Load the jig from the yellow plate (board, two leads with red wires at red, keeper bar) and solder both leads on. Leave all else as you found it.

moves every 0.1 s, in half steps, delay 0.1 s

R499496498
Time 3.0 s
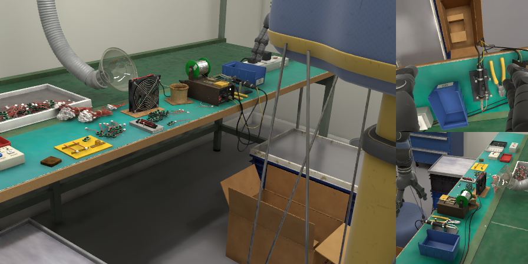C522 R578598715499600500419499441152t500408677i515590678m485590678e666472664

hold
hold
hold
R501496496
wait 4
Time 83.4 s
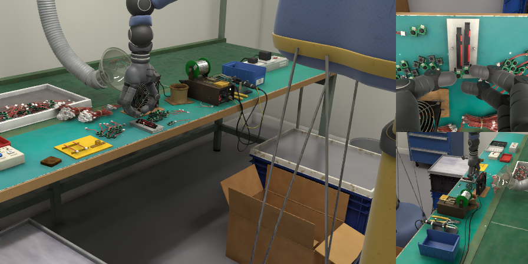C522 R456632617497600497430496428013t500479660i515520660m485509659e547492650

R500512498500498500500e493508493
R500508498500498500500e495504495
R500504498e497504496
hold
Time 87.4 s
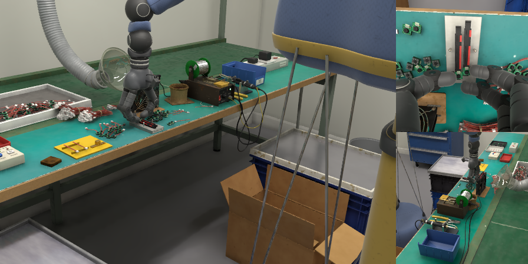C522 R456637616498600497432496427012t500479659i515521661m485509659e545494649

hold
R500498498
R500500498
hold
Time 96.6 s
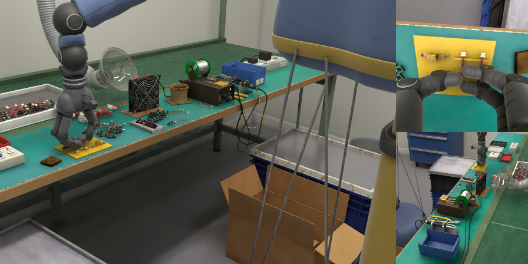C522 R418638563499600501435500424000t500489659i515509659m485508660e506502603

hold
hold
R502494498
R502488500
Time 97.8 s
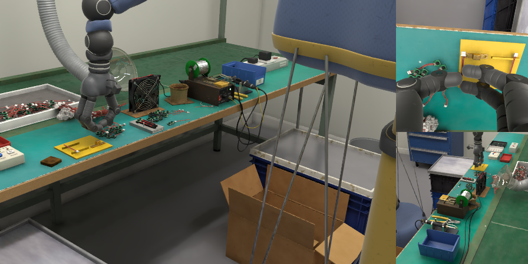C522 R433631579495600497435494424000t500489659i515509659m485508660e522496628

R573498578492500503500e590496581
R575498577492500503500e591498575
R572500574493498505500e588498567
R566504569493498505500e586500559
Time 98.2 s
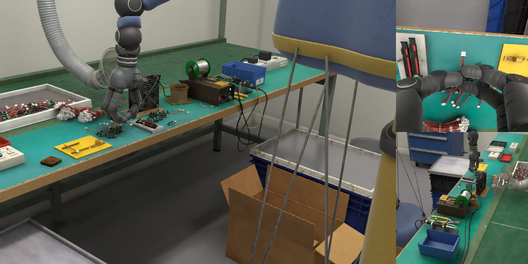C522 R446630594492599492435489425000t500489659i515509659m485508660e541494646

R556508560492500503500e576504547
R548510549494500503500
R533510531496500503500
R519506519
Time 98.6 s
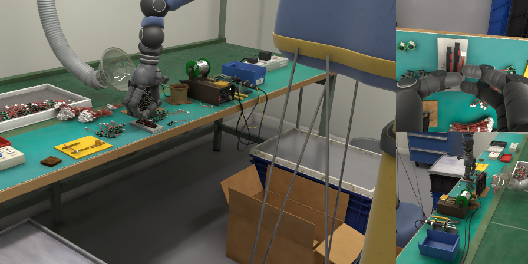C522 R460632609488598487436483425000t500489659i515509659m485508660e557493657

R507502507
R502500502500500500500
hold
hold
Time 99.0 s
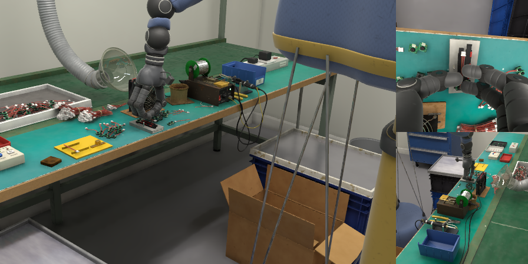C522 R463633612488598486436481425000t500489659i515509659m485508660e561494658

hold
hold
R499496496
hold
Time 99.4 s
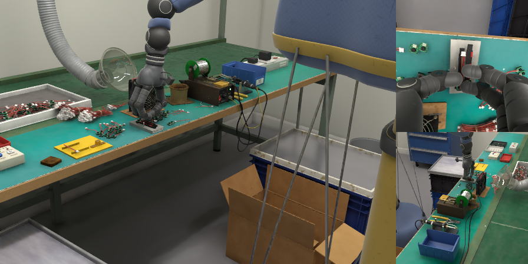C522 R463633612487598486436481425000t500489659i515509659m485508660e561494658

hold
hold
hold
hold
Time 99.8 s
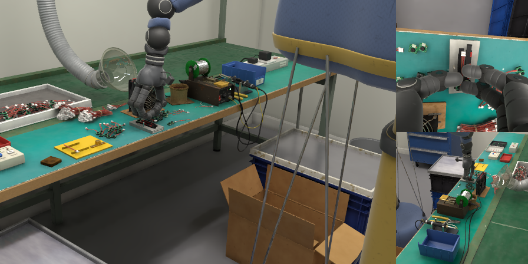C522 R463633612488598486436481425000t500489659i515509659m485508660e561494658

hold
hold
hold
R499498496
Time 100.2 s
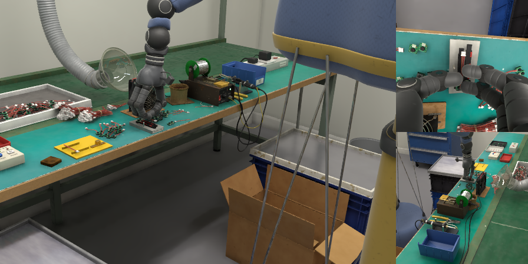C522 R463633612488598486436481425000t500489659i515509659m485508660e561494658

R499502496
R500506498498502500500
R502508498
R502508498500500500500
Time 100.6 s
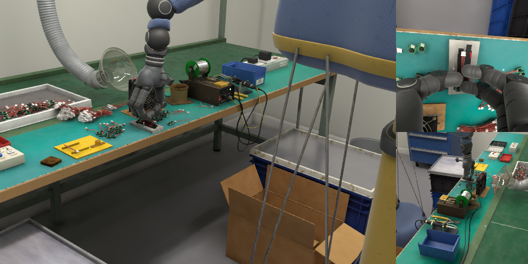C522 R463634612487598485436481426000t500489659i515509659m485508660e561495658

R500504498
R500496498500500500500
hold
hold
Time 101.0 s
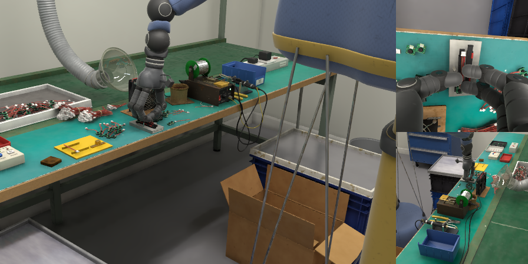C522 R463635612488598485436481426000t500489659i515509659m485508660e561496658

hold
hold
hold
hold
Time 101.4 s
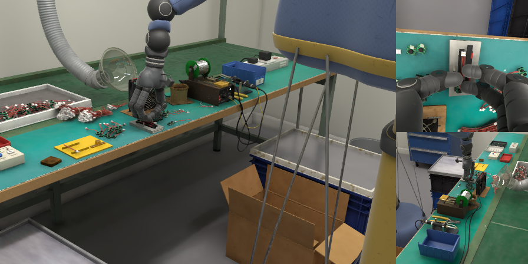C522 R463635612487598485436480426000t500489659i515509659m485508660e561496658

hold
R499498496
R499500496
hold
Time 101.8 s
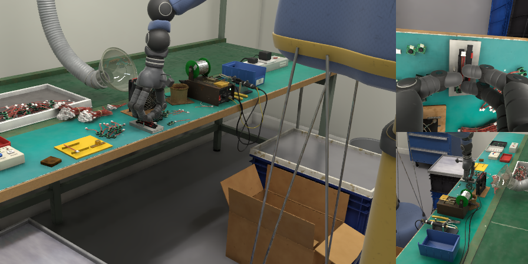C522 R463635612487598485436480426000t500489659i515509659m485508660e561496658

R502500498
R502502498
R500498498
hold
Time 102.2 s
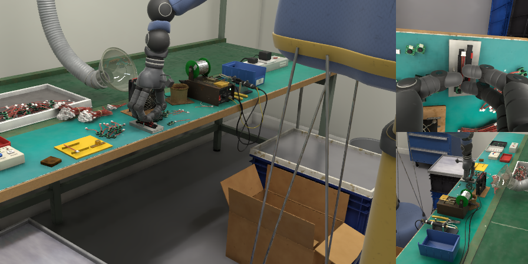C522 R463636612487598485436480426000t500489658i515509659m485508661e561496658

hold
hold
R502496498
hold
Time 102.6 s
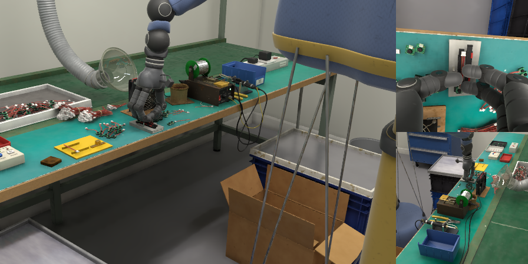C522 R463636612487598485436480426000t500489659i515509659m485508660e561496658

hold
hold
hold
R500500498
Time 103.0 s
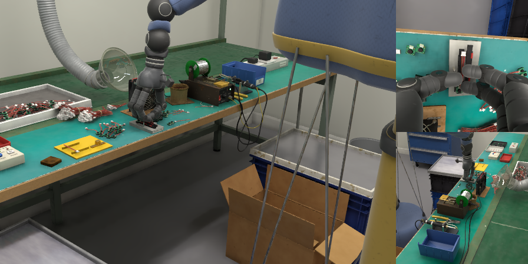C522 R463635612487598485436480426000t500489659i515509659m485508660e561496658

hold
R501500496
R501500496
R500498498
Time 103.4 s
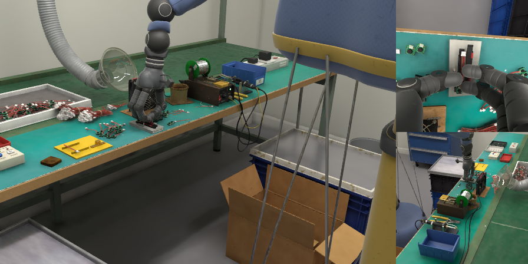C522 R463636612487598485436480426000t500489659i515509659m485508660e561496658

hold
hold
hold
hold
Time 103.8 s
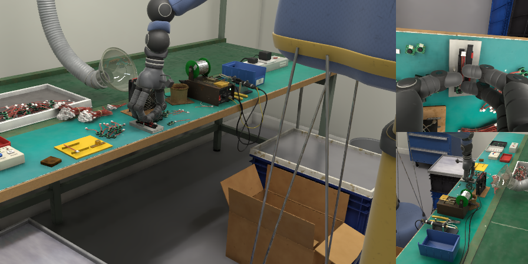C522 R463636612488598485436480426000t500489658i515509659m485508661e561496658

hold
hold
hold
hold
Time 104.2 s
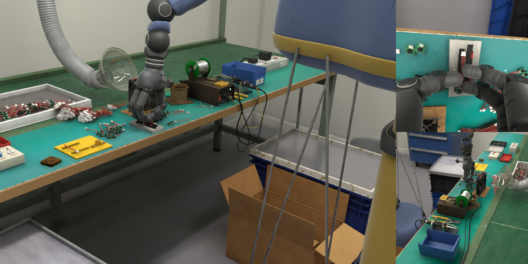C522 R463636612487598485436480426000t500489658i515509659m485508661e561496658

hold
hold
R501496496
R503496495
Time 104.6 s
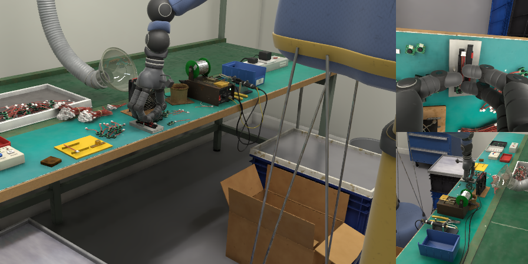C522 R463636612487598485436480426000t500489658i515509659m485508661e561496658

hold
hold
R502500498
hold
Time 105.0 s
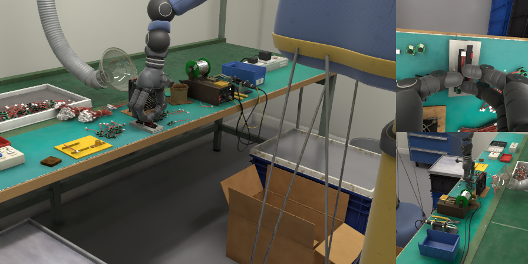C522 R463635612487598485436480426000t500489658i515509659m485508661e562496658

hold
hold
hold
R502498498500502500500
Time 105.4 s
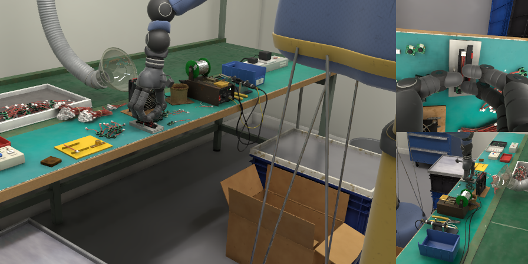C522 R463636612487598485436480426000t500489658i515509660m485508661e561496658

R504498497
hold
hold
hold
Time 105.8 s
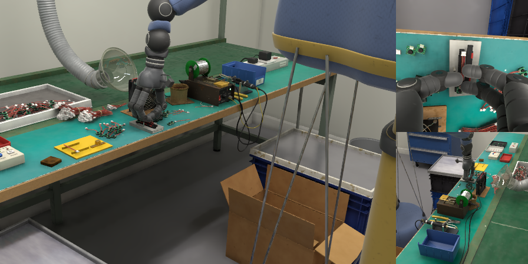C522 R463635612487598485435480426000t500489658i515509660m485508661e562496658

hold
R500498498
hold
hold
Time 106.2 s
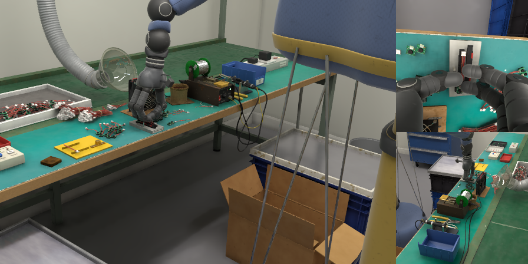C522 R463635612487598485435480426000t500489658i515509660m485508661e562496658

hold
hold
Rt500501500m500498499
Rt500501500i500499500m500499500
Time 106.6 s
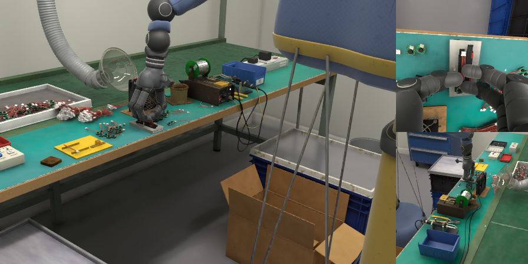C522 R463635612487598485435480426000t500489658i515509660m485508661e562496658

Rt500499500i500502500m500501500
Rt500497500i500503500m500503500
Rt500495500i500505500m500505500
Rt500493500i500505500m500507500
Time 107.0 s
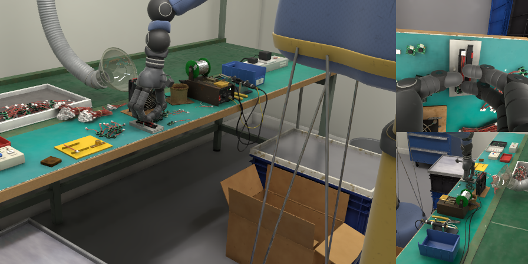C522 R463635612487598485435480426000t500489658i515510660m485509661e562496658

Rt500494500
Rt500496500
Rt500499500
Rt500501500m500500499
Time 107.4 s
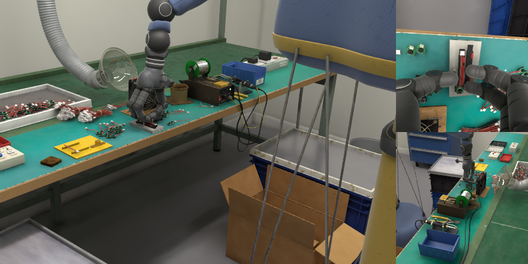C522 R463636612487598485435480426011t500482658i515515660m485516661e562496658

hold
Ri500501500
hold
hold
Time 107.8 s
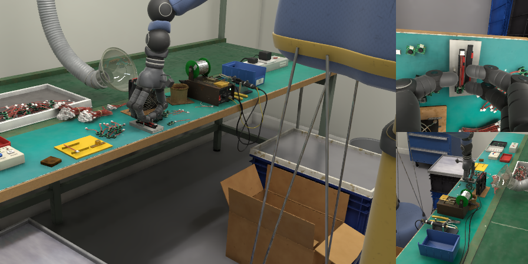C522 R463636612487598485435480426010t500482658i515515660m485516660e562496658

hold
hold
hold
R502492498
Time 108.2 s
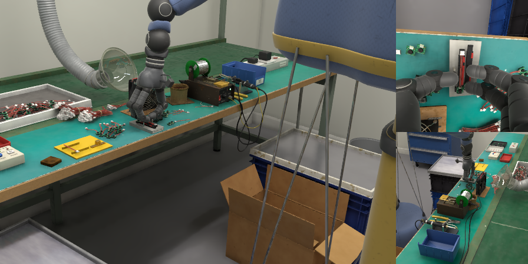C522 R463636612487598485435480426010t500483658i515516660m485516660e562496658

R501488496
R494482489502500500500
R485478480
R468478463504500497500
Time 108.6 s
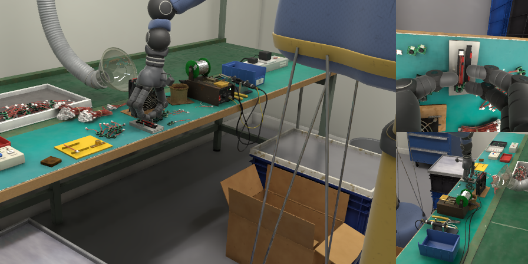C522 R463634611487598485435481426010t500483658i515516660m485516660e562496658

R453484445505500495500
R438490427505500495500e413502447
R433494421508500497500e412502441
R430494418508500497500e408508432
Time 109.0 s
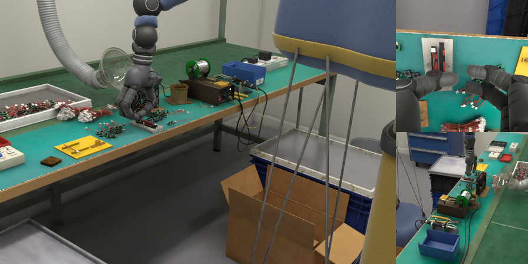C522 R455631603489599488435484426010t500483658i515516660m485516660e549495651

R430496416507500495500e411512425
R430496418505500495500e410512419
R428496418506500497500e412508415
R428496418508500497500e417508410
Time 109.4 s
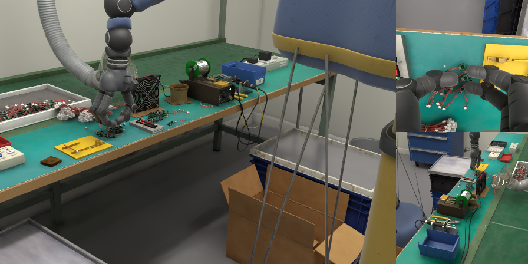C522 R439630584493599492434489425010t500483658i515516660m485516660e530497636

R430498418508500497500e418506404
R435500421508500497500
R438502429508500497500
R448510437506498497500
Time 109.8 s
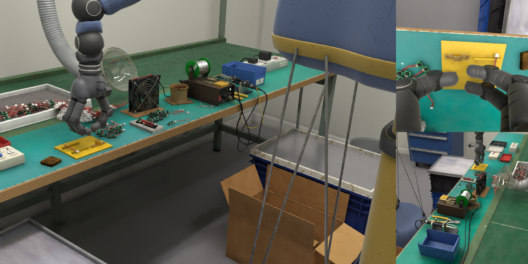C522 R426631569496600496434494425010t500483658i515516660m485516660e513497617

R458514450506498497500
R472514466
R484508478
R494502491502500502500
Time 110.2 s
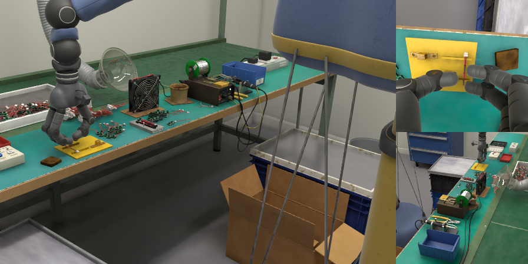C522 R415633557499600500435499424010t500483658i515516660m485516660e503501599

hold
hold
hold
hold
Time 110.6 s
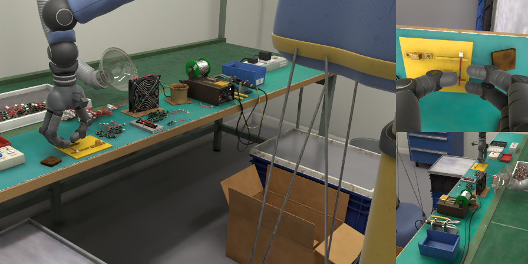C522 R414634556499600501435500424010t500483658i515516660m485516660e503501598

hold
R502498500
hold
hold
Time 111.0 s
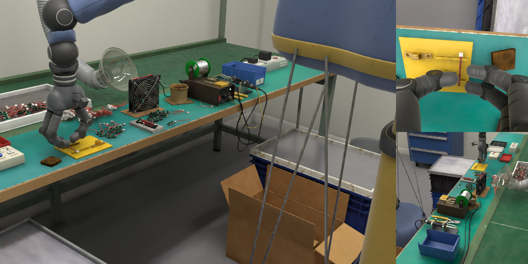C522 R414634556499600501435500424010t500483658i515516660m485516660e503501598

hold
hold
hold
hold
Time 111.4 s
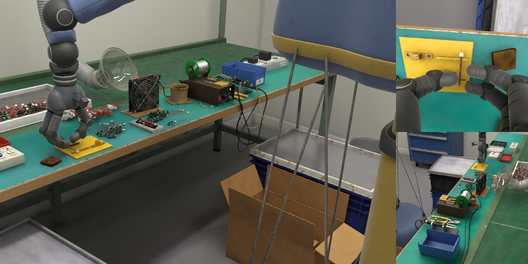C522 R414634556499600501435500424010t500483658i515516660m485516660e503501598

hold
hold
hold
hold
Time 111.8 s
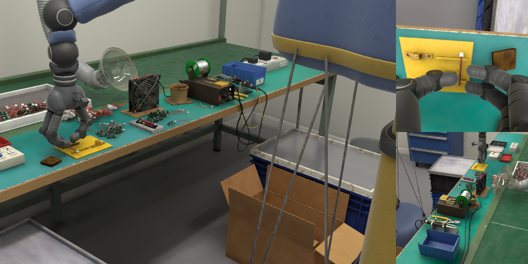C522 R414634556499600501435500424010t500483658i515516660m485516660e503501598

hold
R502500500
R502504500500502500500
R504508501
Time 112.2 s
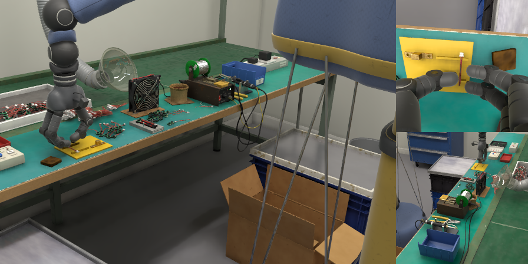C522 R414635556499600501435500424010t500483658i515516660m485516660e503501598

R504508499
R502508500
R502508500
R502506500
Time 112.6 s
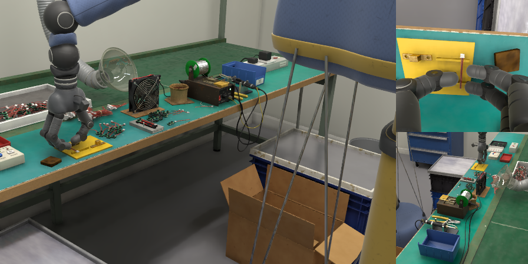C522 R414636556499600501434500425010t500483658i515516660m485516660e503503598

hold
R502500498
hold
hold
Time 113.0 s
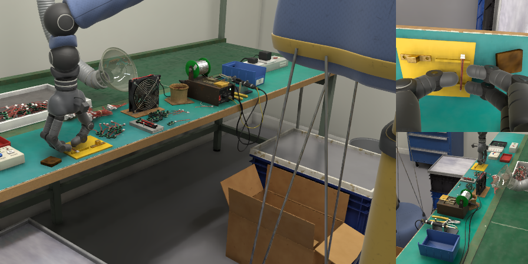C522 R414638556499600501434500425010t500483658i515516660m485516660e503503597

R500498498
R500500500
hold
R502498498
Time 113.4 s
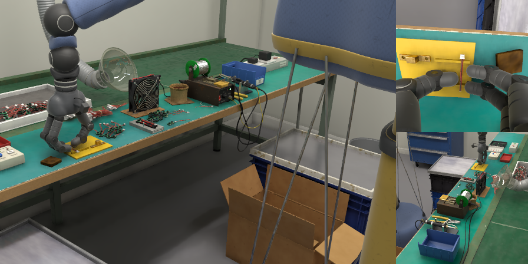C522 R414638556499600501434500425010t500483658i515516660m485516660e503504597

hold
hold
hold
hold
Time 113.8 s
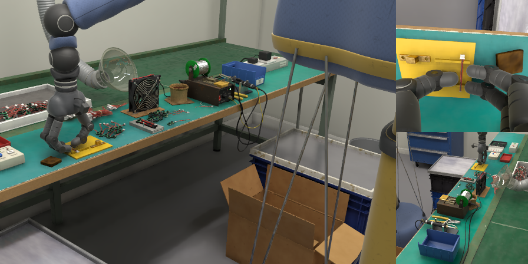C522 R414638556499600501434500425010t500483658i515516660m485516660e503504597

hold
hold
hold
Rt500503500i500497500m500497500
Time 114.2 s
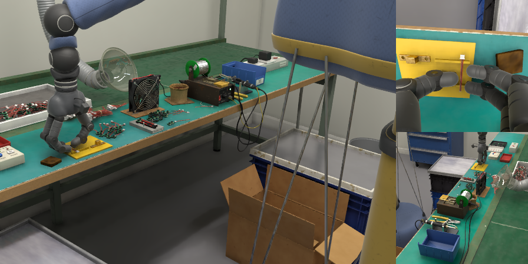C522 R414638556499600501434500425010t500483658i515516660m485516660e503504597

Rt500505500i500495500m500496500
Rm500496500
Rt500504500i500495500m500496500
Rt500504500i500495500m500496500
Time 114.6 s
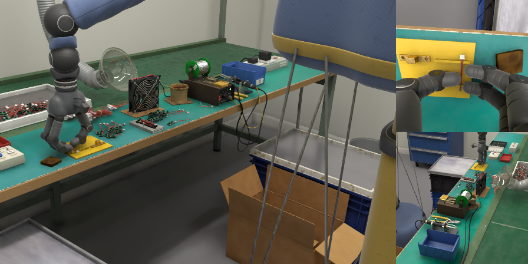C522 R414638556499600501434500425004t500486658i515513660m485513660e503504597

Rm500496500
Rt500499500i500499500m500499500
Rt500501499i500499499m500499499
hold
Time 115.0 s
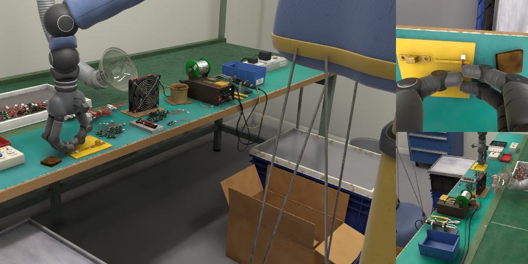C522 R414638556499600501434500425000t500490659i515508660m485509660e503504597

Rm500499500
hold
hold
hold
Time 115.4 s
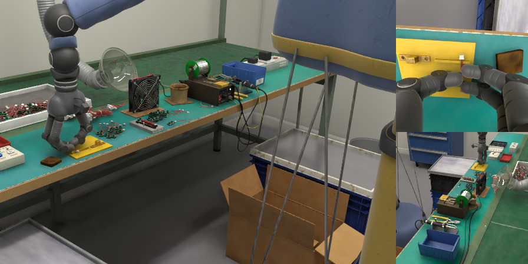C522 R414638556499600501434500425000t500490658i515508659m485508660e503504597

hold
R502492500
R502486500
R509478507502500500500
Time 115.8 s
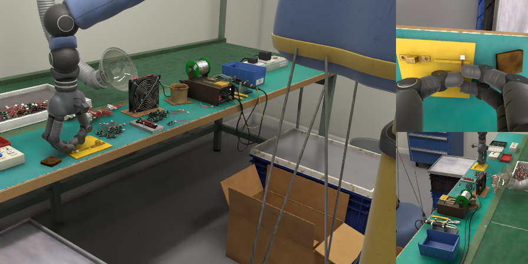C522 R414638556499600501434500425000t500490658i515508659m485508660e503504597

R519472515502500498500
R533470531502502498500
R546472545503502495500
R558480558503500495500
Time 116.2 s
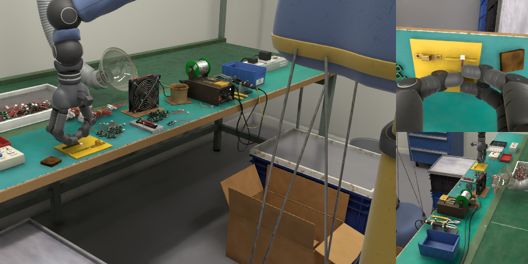C522 R417634559499600502434501425000t500490658i515508659m485508660e505500603

R565488565503500495500e536484563
R570494570503502495500e538486563
R570496572503502493500
R570498572503500493500
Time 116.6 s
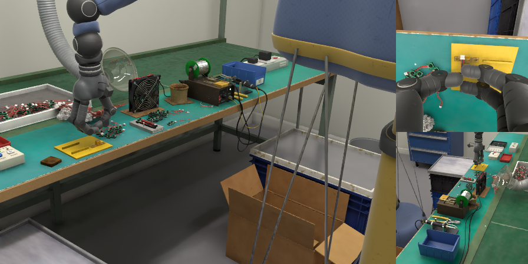C522 R431630573502600505433505426000t500490658i515508659m485508660e513496617

R570498570505500493500
R572498572e543486554
R569498568503502495500e542488550
R567500566505502493500
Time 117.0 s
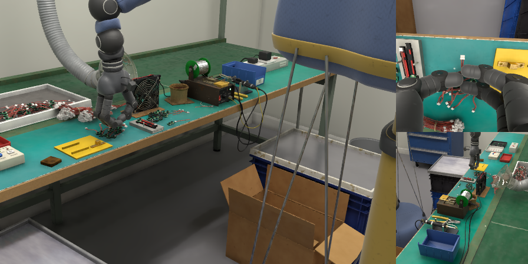C522 R444630587505600507433509426000t500490658i515508659m485508660e524494630

R562504559
R551508551503500495500
R543510542503500495500
R526508526503500495500
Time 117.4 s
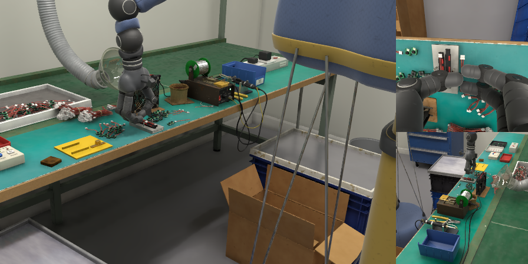C522 R459632603508599510433513427000t500490658i515508659m485508660e533493640

R517506516
R507502507
R504498501
R502496498502500500500
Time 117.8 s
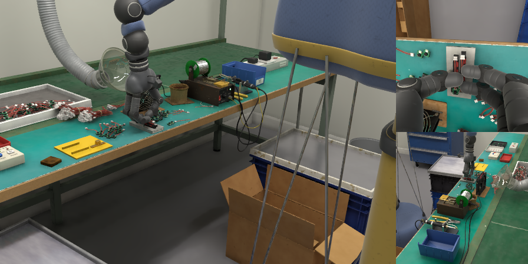C522 R463634607510599511433515427000t500490658i515508659m485508660e536493642

hold
hold
hold
hold
